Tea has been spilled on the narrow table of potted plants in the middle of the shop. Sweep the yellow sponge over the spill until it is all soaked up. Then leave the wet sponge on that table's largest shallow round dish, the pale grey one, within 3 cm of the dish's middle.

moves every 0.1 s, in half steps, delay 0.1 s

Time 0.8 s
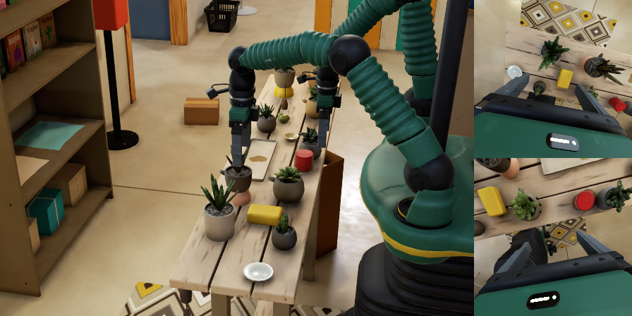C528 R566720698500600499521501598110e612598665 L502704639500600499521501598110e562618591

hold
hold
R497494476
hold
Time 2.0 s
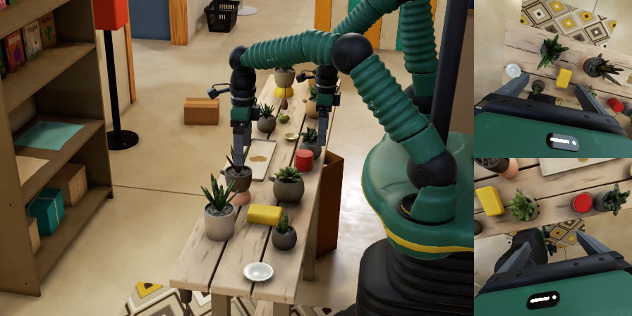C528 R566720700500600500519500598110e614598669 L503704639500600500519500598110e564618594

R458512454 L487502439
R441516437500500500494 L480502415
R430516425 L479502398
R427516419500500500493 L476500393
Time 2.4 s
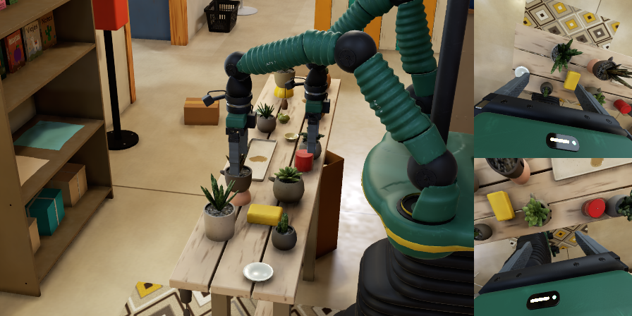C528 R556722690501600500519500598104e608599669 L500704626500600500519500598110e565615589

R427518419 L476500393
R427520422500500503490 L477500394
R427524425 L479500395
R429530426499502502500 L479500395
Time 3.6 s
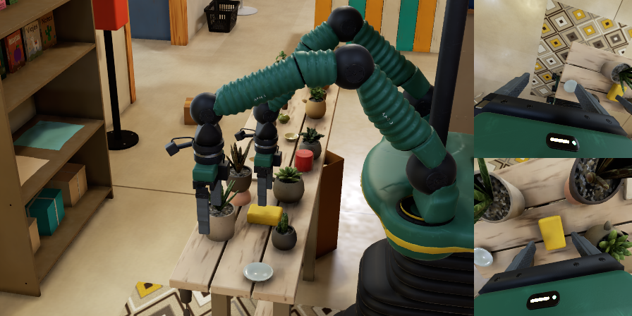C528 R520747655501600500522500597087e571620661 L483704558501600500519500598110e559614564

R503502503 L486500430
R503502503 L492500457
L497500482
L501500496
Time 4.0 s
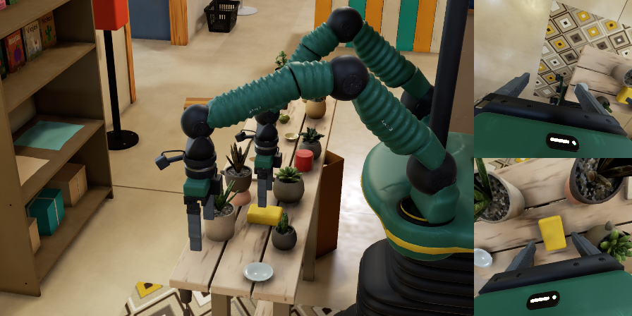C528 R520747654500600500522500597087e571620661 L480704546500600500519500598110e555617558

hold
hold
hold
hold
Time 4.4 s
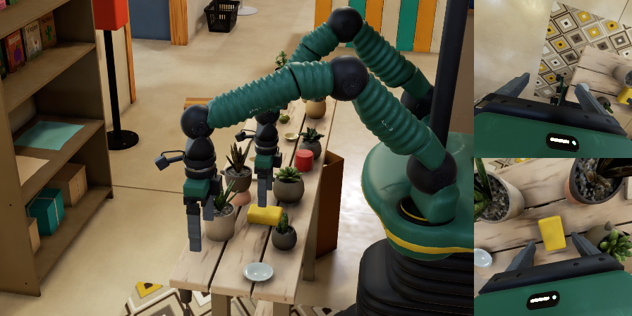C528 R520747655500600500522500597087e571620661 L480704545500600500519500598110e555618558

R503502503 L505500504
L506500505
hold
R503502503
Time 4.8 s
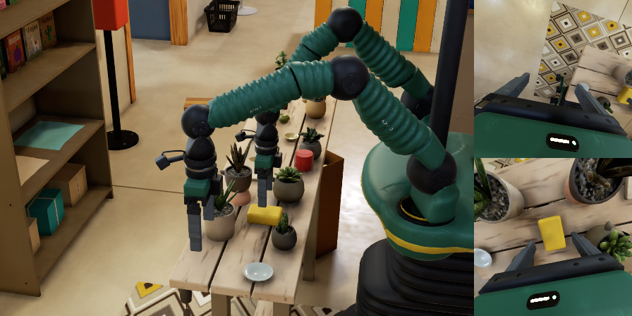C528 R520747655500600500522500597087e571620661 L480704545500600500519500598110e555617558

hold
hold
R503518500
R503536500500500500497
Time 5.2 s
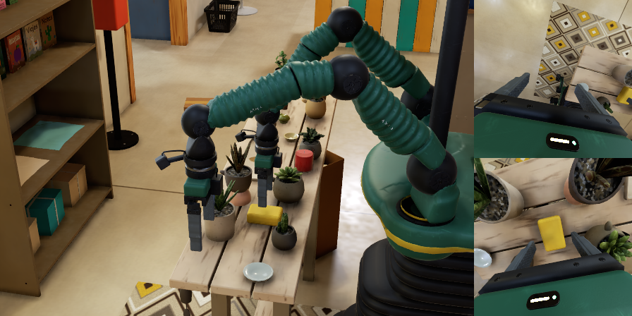C528 R520747655500600500522500597087e571620661 L480704545500600500519500598110e555617558

R502554501
R502564501499498502495
R502558501
R502542501
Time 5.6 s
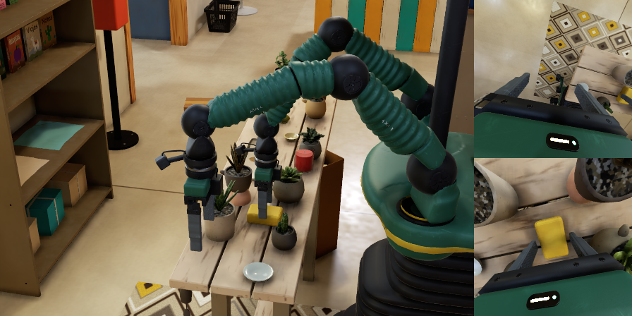C528 R520759655500600500522500598079e565626661 L480704545500600500519500598110e555617558

R502522501
hold
hold
R503500503500500500470
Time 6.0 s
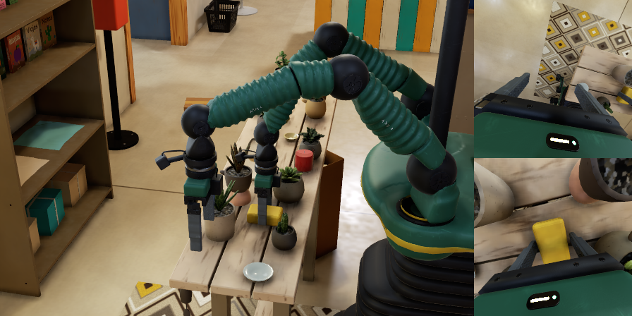C528 R520763655500600500521500598079e563630661 L480704545500600500519500598110e555617558

hold
hold
hold
R503502500
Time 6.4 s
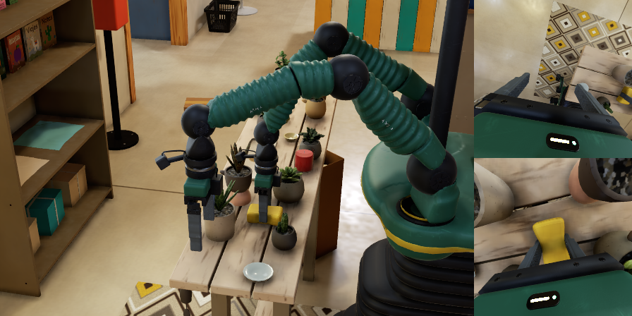C528 R520763655500600500521500598052e563630661 L480704545500600500519500598110e555617558

hold
hold
hold
R502486501
R503466503
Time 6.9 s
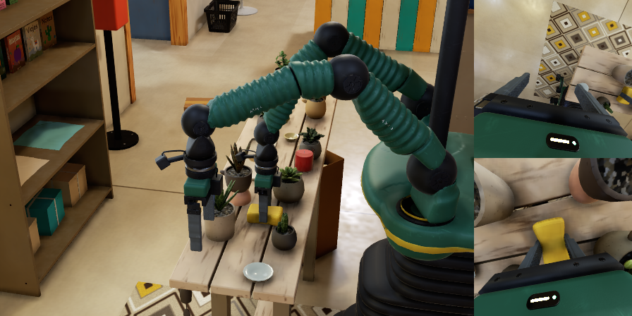C528 R520763655500600500521500598051e563630661 L480704545500600500519500598110e555617558

R506438505
R511416509
R521406515
R530408523500496500500
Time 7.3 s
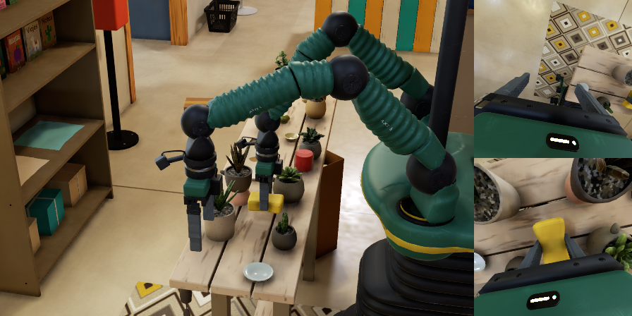C528 R521750656500600500521500598051e570621662 L480704545500600500519500598110e555617558

R539422531500484500500
R547438537500470497500
R551452548500464497500 L503502503
R552460560500464497500
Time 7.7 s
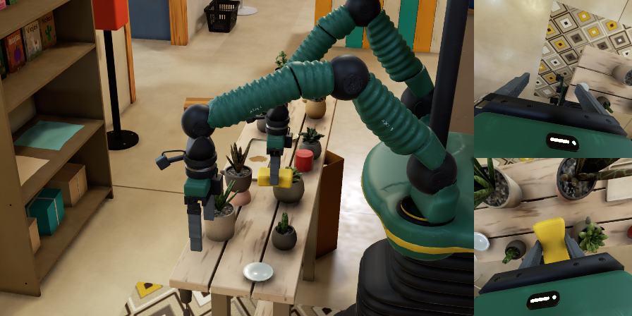C528 R528733661499600500510500599051e584610665 L480703545500600500519500598110e555617558

R542470568500464500500
R529478574500464500500
R512486581501464498500
R498492585501464498500
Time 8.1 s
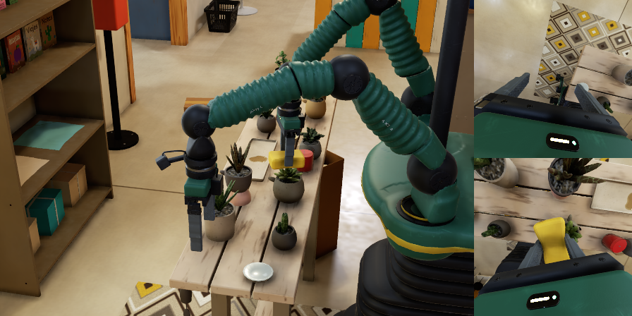C528 R537726675499600500483500599051e594605671 L480704545500600500519500598110e555617558

R489498587501464498500
R483504588500464500500
R477510586500466500500
R474516580500466500500
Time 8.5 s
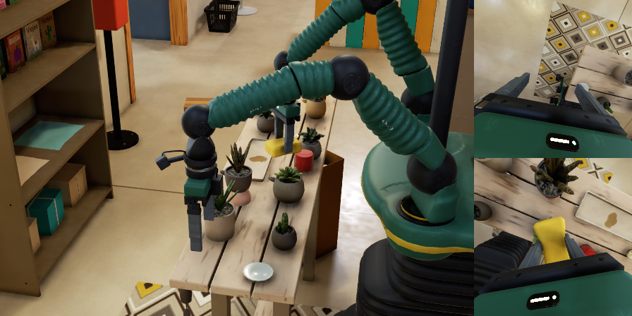C528 R535724691500600500460500592051e593607679 L480704545500600500519500598110e555617558

R472522573502464501500
R470528566502464501500
R468532559502464501500
R465538557502464501500
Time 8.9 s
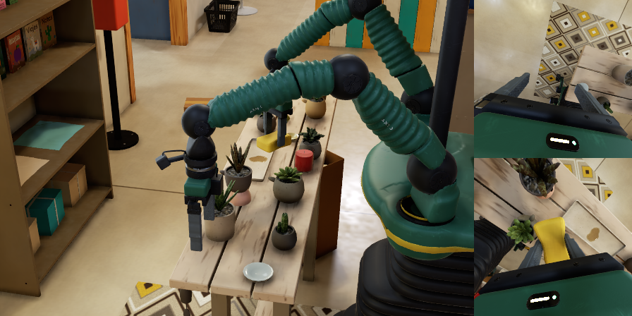C528 R529728708501600499438501578051e587614689 L480704545500600500519500598110e555617558

R460544556502464501500
R460550553502464501500
R463556547502464504500
R469558539502464504500
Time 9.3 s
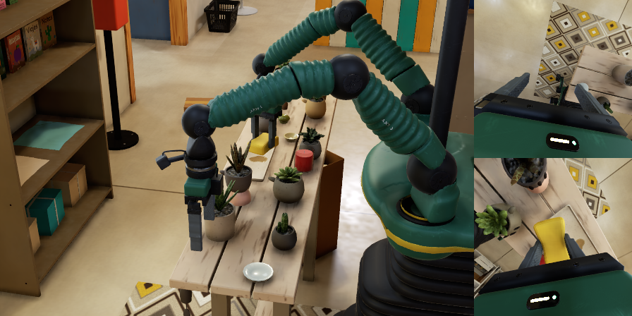C528 R521736720501600499419502559051e580626699 L480704545500600500519500598110e555617558

R477558530502464501500
R483558523502466501500
R490550512502470501500
R495538503500478503500
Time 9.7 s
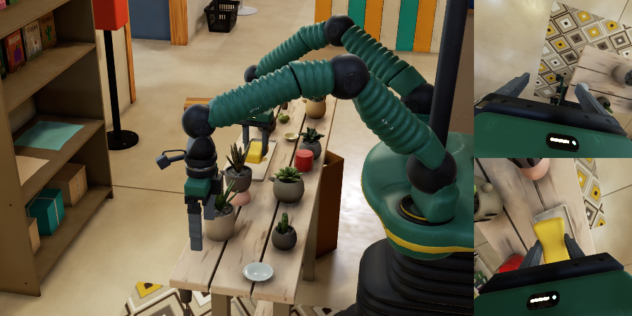C528 R515750729501600499405501532051e575639706 L480704546500600500519500598110e556617558

R498520499500488503500
hold
hold
hold
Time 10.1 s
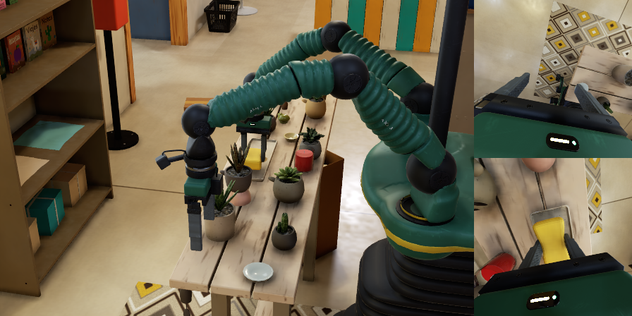C528 R514755730500600499402501522051e574642707 L480704546500600500519500598110e556617558

hold
hold
R501500496
hold
hold
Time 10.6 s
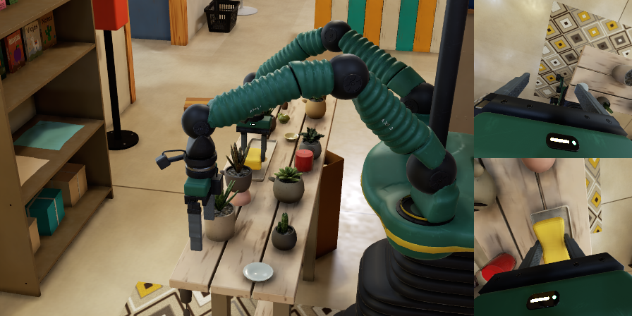C528 R514755730500600499402500522051e574642707 L480704546500600500519500598110e555617558

hold
R506516502
R512532508
R520538517
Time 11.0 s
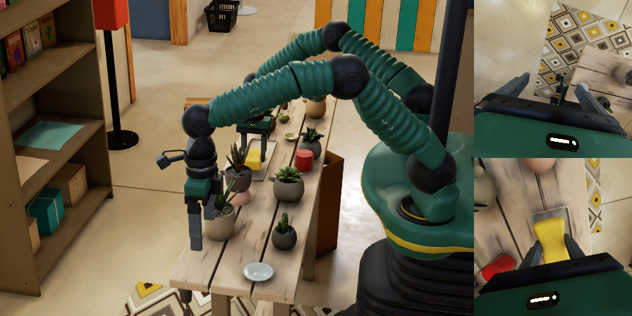C528 R514755729500600499402500522051e573643707 L480704545500600500519500598110e555617558

R525534529
R525520542
R520506551
R517504557
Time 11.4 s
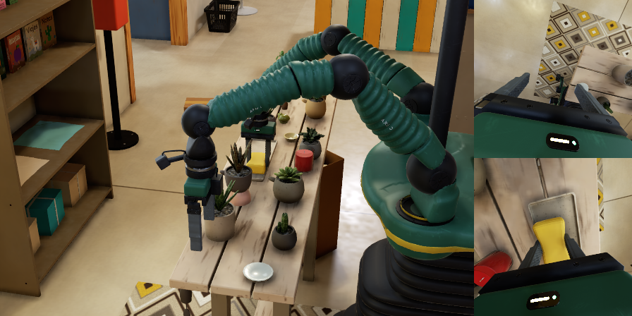C528 R518762735500600499402500522051e575646711 L480704545500600500519500598110e555617558

R516504558
R516504558
R513504556
R498504546
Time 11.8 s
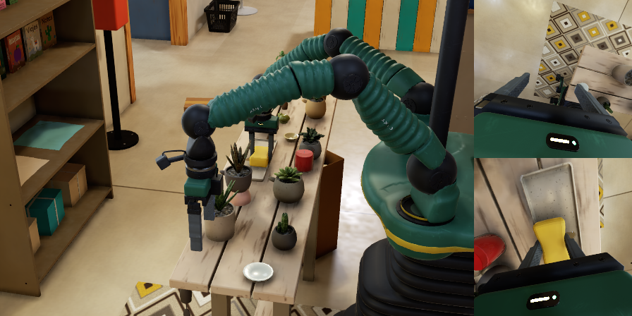C528 R521762747500600499402500522051e577651716 L480704545500600500519500598110e555617558

R483502533
R470502517
R465504501
R468504478
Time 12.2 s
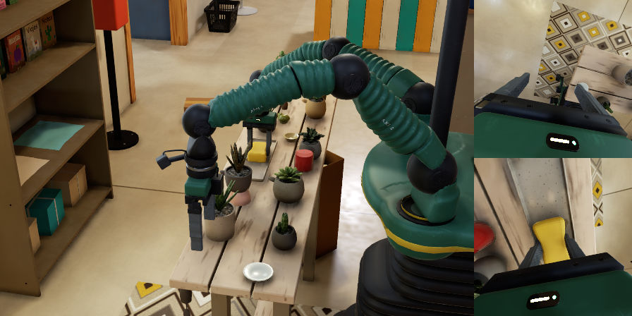C528 R519762755500600499402500522051e576658717 L480703545500600500519500598110e555617558

R477502456
R481500442
R485502437
R488502437
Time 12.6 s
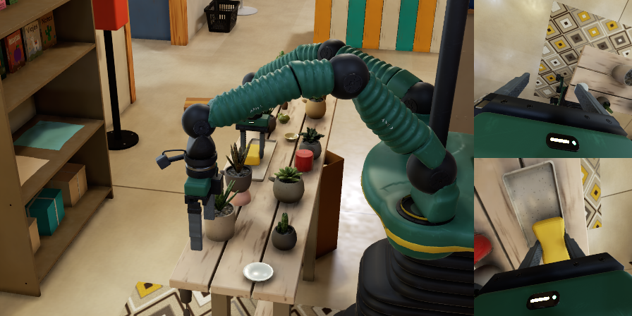C528 R513762750500600499402500522051e573658714 L480704546500600500519500598110e555617558

R490502441
R497502448
R504502459
R505502475
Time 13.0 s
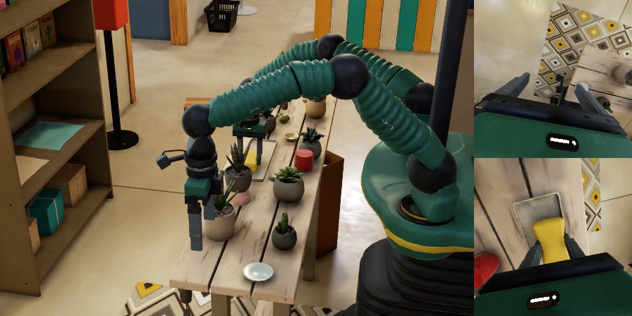C528 R510762737500600500402500522051e571652710 L480704546500600500519500598110e555617558

hold
hold
hold
R504488498
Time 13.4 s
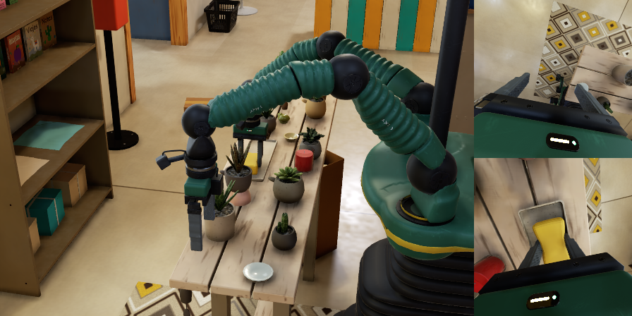C528 R511762733500600500402500522051e571650709 L480704545500600500519500598110e555617558

R507468495
R518440489
R531418479
R547412469
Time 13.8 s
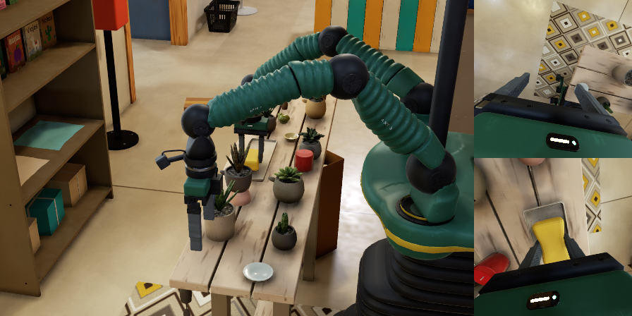C528 R512756732500600499402500522051e573644708 L480704546500600500519500598110e555617558

R558414463
R562420455
R561426450
R554436433
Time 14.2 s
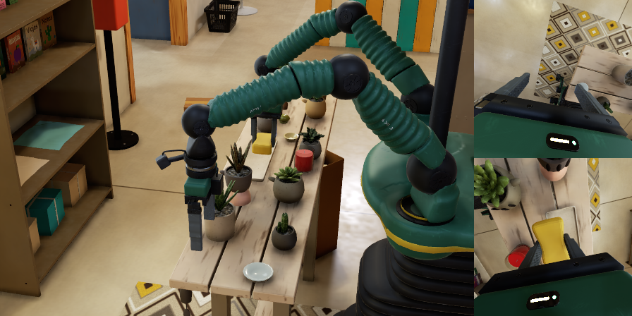C528 R523737725499600500402499522051e584625702 L480704545500600500519500598110e555617558

R545444420
R534454408
R523464399
R514474394
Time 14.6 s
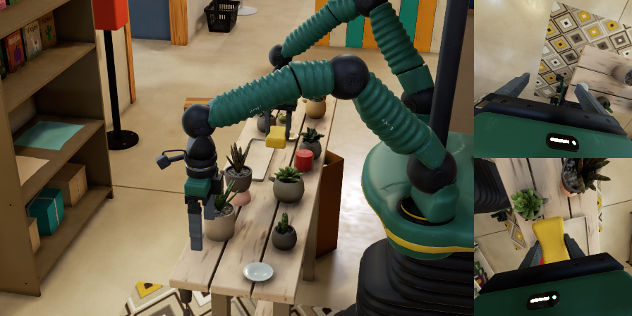C528 R532725709499600500402499522051e594611691 L480704546500600500519500598110e555617558

R507480390
R501486391
R498490391
R494494393
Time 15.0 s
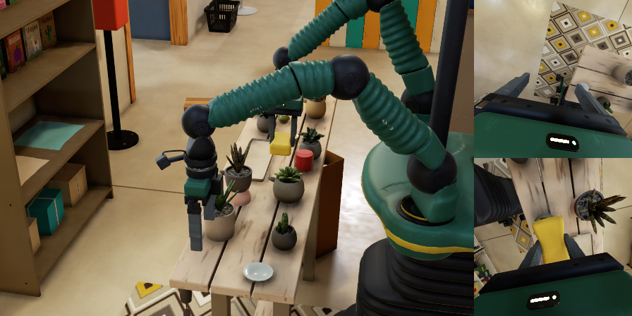C528 R534720686500600500402500522051e596606680 L480704545500600500519500598110e555617558

R493496391
R490498392
R489500393e477508478
R489502393
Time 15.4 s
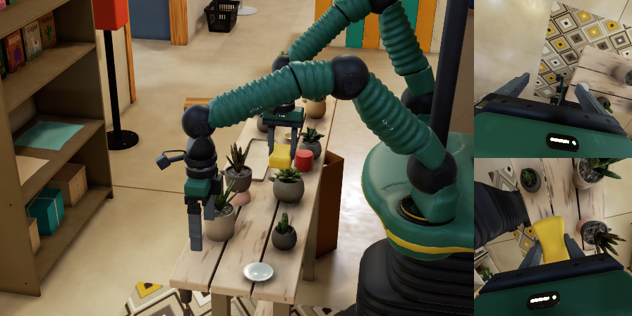C528 R532719663500600500402500522051e594605673 L480704545500600500519500598110e555617558

R487504395
R485506395
R482508395
R482512395
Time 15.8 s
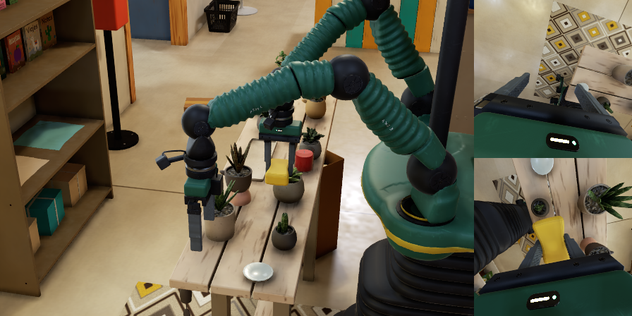C528 R528719640501600500402501522051e587608667 L480704545500600500519500598110e555617558

R480516397
R476520398
R474524401
R472530403
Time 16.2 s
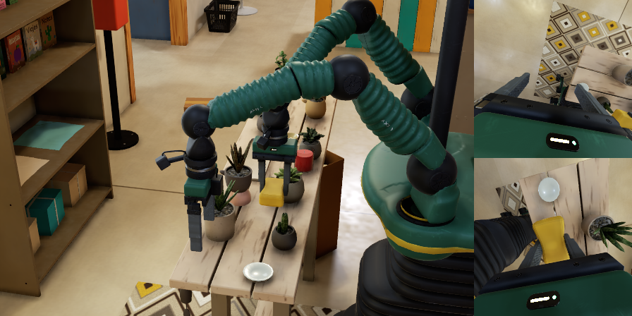C528 R523722617501600500402501522051e577615657 L480704545500600500519500598110e555617558

R470536406
R472548410
R474564423
R483582446
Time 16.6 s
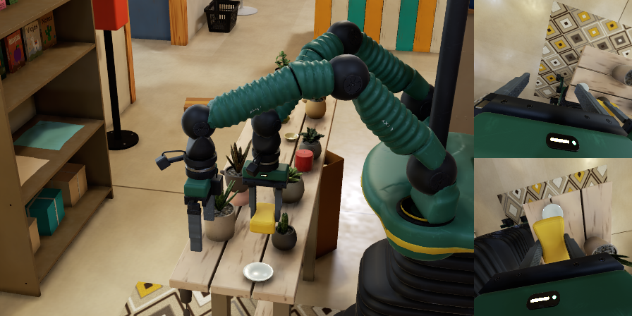C528 R517730597501600500402501522051e567627645 L480704545500600500519500598110e556617558

R491594471
R495596490e473558485
R500588500e475552495
R502564504
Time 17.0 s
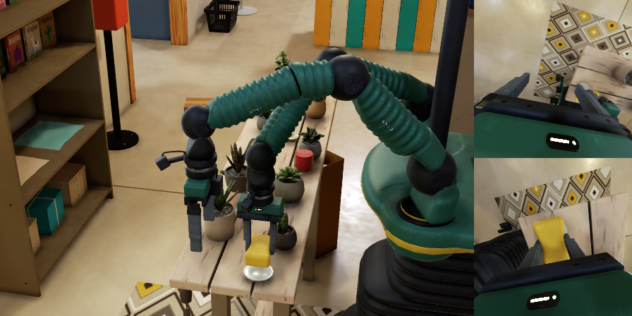C528 R514746588501600500402501522051e560641637 L480704545500600500519500598110e556617558

R502540504
R502520504
hold
hold
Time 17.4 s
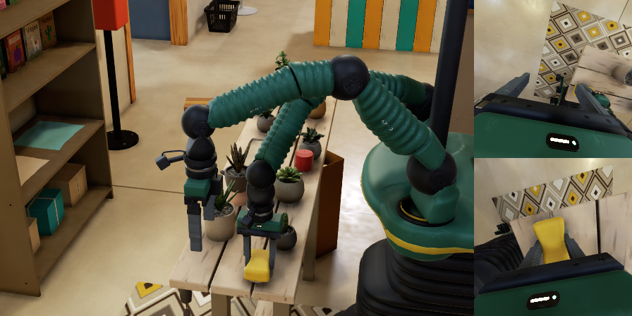C528 R514759588500600500402500522051e558647636 L480704545500600500519500598110e556617558

hold
hold
hold
hold
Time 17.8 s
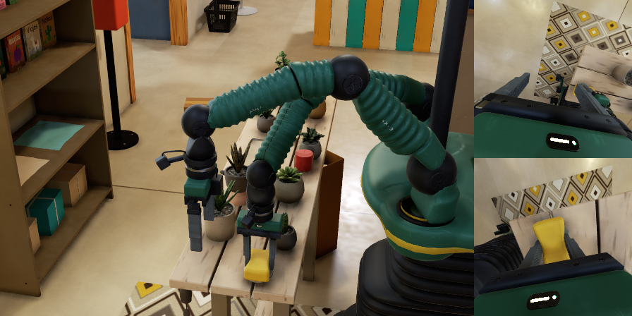C528 R514759589500600500402500522051e558647636 L480704545500600500519500598110e556617558

R503500503
hold
R502502504
hold
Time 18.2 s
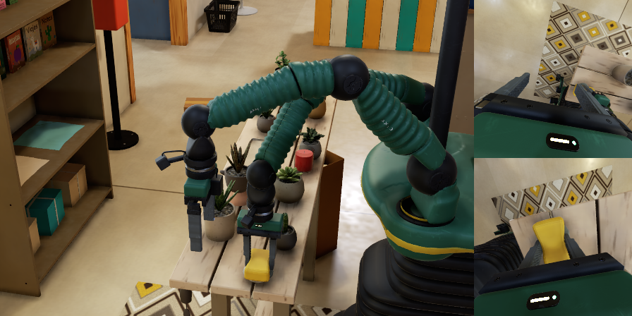C528 R514759589500600499402500522051e558647636 L480704545500600500519500598110e556617558

hold
hold
R503500500500500500529
hold
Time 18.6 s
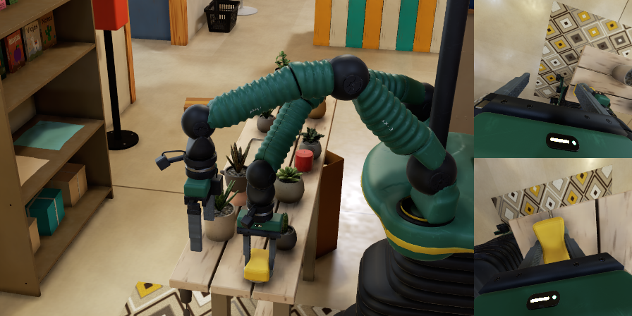C528 R514759589500600499402500522051e558647636 L480704545500600500519500598110e556617558

hold
hold
hold
hold
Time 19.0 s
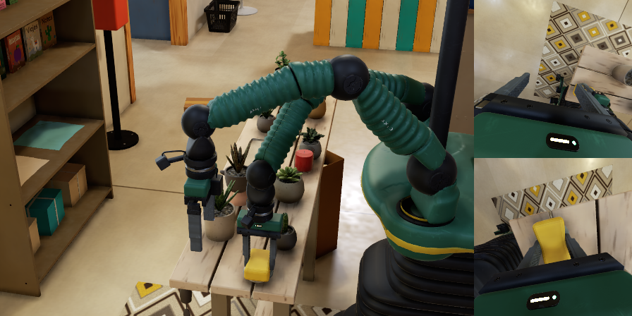C528 R514759589500600500402500522062e558647636 L480704545500600500519500598110e556617558

hold
hold
R503494503500500500504
R503482503
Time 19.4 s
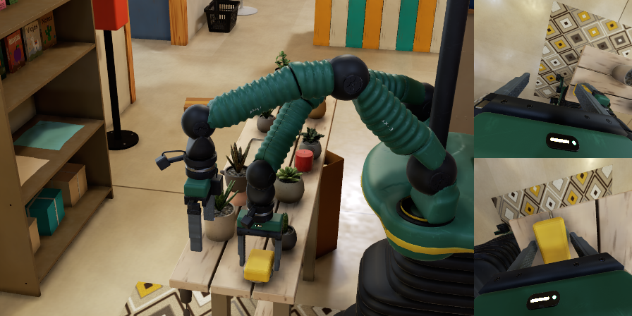C528 R514759589500600500402500522080e558647636 L480704545500600500519500598110e556617558

R503458503500500500511
R507434501
R514416499500500500508
R525410498
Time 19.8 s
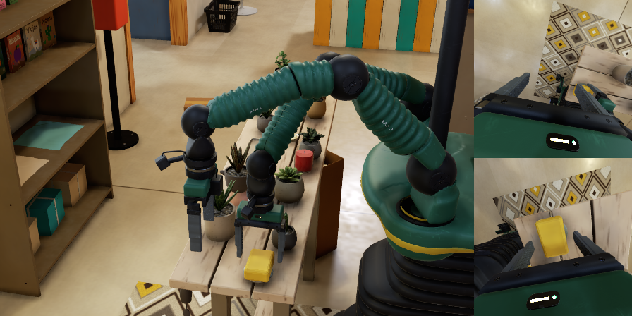C528 R514750589500600499402500522095e560641638 L480704545500600500519500598110e556617558

R535412496500500500505
R543420492
R542436494
R534456494
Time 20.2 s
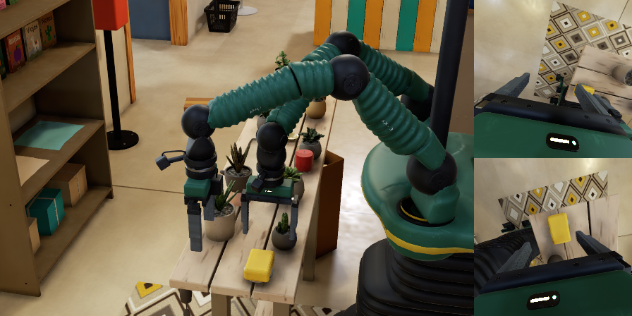C528 R520731587499600499402500522109e567628640 L480704545500600500519500598110e555617558

R520476498
hold
hold
hold
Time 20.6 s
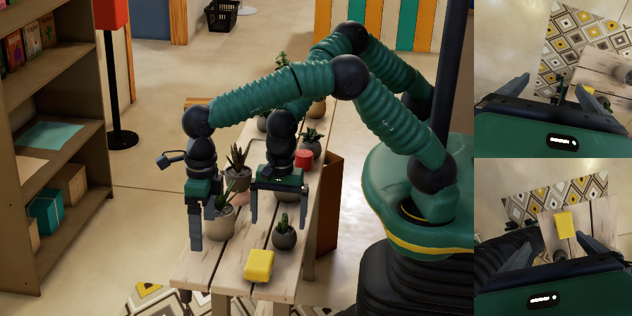C528 R525725587500600499402500522109e571624641 L480704545500600500519500598110e555617558

R503502500
hold
hold
hold
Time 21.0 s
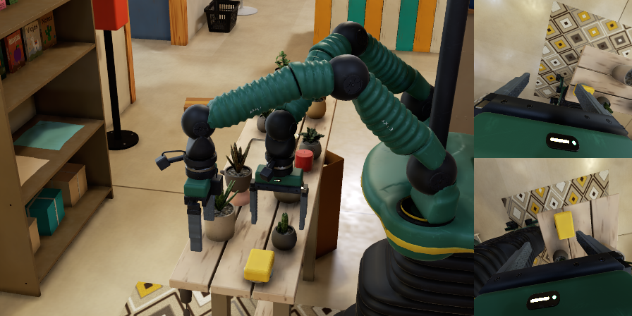C528 R524725586500600499402500522109e571624641 L480704545500600500519500598110e555617558

hold
hold
hold
hold
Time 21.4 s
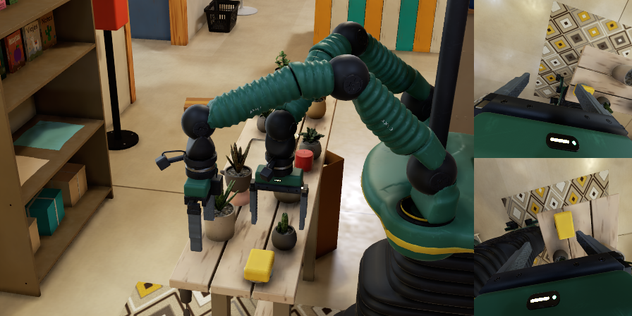C528 R524725586500600499402500522109e571624641 L480704545500600500519500598110e555617558

hold
hold
hold
hold
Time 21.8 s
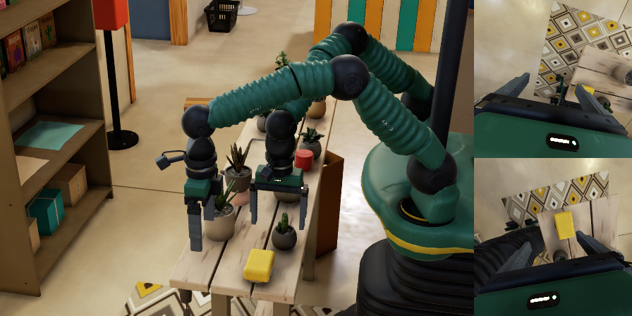C528 R524725586500600499402500522109e571624641 L480704545500600500519500598110e555617558

hold
hold
hold
hold
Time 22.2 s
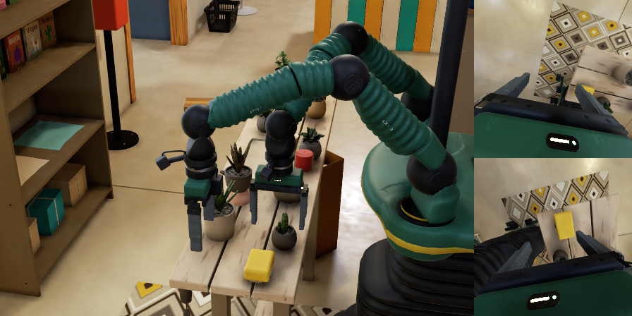C528 R524725586500600499402500522109e571624641 L480704545500600500519500598110e555617558

done
